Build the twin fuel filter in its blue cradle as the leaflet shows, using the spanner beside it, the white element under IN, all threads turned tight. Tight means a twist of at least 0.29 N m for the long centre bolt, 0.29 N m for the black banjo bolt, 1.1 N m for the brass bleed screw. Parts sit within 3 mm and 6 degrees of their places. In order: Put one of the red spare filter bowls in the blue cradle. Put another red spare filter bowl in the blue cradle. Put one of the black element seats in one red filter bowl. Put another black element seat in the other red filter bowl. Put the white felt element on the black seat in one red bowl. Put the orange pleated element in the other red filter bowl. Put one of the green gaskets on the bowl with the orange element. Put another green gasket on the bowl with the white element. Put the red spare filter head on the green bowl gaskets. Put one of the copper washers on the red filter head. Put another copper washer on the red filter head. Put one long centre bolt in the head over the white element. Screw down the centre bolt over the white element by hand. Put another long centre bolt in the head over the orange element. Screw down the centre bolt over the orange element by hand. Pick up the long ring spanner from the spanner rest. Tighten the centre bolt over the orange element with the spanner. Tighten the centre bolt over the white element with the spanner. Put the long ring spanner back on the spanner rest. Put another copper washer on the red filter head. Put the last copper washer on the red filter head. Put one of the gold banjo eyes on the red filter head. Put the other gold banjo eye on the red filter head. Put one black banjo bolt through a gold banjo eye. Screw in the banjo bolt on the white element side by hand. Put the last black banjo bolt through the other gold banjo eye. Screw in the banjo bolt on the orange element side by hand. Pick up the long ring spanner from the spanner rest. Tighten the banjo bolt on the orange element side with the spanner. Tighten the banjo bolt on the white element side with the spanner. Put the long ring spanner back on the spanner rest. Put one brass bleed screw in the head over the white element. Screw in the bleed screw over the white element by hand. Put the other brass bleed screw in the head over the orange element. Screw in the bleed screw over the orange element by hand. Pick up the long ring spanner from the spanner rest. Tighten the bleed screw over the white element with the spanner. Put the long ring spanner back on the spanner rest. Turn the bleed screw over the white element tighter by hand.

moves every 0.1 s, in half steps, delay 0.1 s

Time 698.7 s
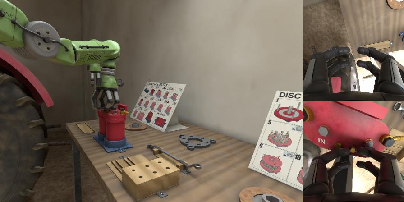C508 R449539436494599488589500455013t519486631i518515631m482514631r482485631e417478374 L406521542500600499533500406015t519515631i518484631m482485631r482516631e371472474

Rt500505500i500494499r500505500
R500498497500496500500t500500499i500494499m500494499r500505500
R500500497i500499499m500494499r500505500
Rr500505500
Ri500498499m500499500r500501500
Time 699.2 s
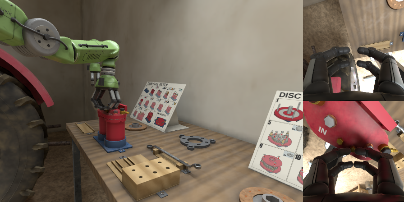C508 R449539435495599487594500466008t519487631i518510631m482506631r482492631e416478375 L406521542500600500533500406015t519515631i518484631m482485631r482516631e371472475

Rt500504498i500494497m500497497r500503497
Rt500506497i500491495m500493495r500507495
Rt500508496i500488493m500491493r500509493
Rm500492495r500509495
Ri500487493m500492495
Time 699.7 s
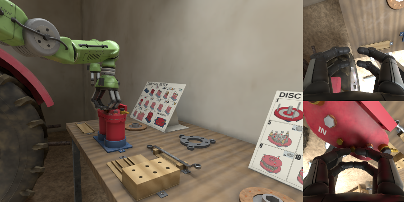C508 R449539435495599487594500465007t519487631i518510631m482505629r482494629e416478375 L406521542500600500533500406015t519515631i518484631m482485631r482516631e371472475

Rm500492496
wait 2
R493500500500548500500
R486500505500596500500
R487500510500618500500
R490500513500620500500
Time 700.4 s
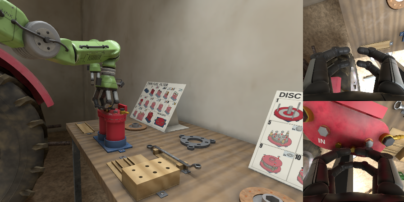C508 R447539436489599491562500421007t519487631i518510631m482505629r482494629e417481374 L406521542500600500533500406015t519515631i518484631m482485631r482516631e371472475

R494500515500620500500
R496500515500620500500
R501500514500620500500
R505500514502620499500
R510500513502620499500
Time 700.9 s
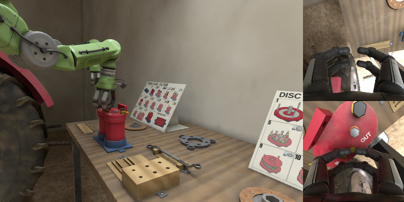C508 R446539441487599506459500409007t519487631i518510631m482505629r482494629e416488371 L405521542500600499533500406015t519515631i518484631m482485631r482516631e371472475

R513500510500620500500
R516500508500620500500
R516500505500620500500
R518500501500620500500
R519500498500620500500
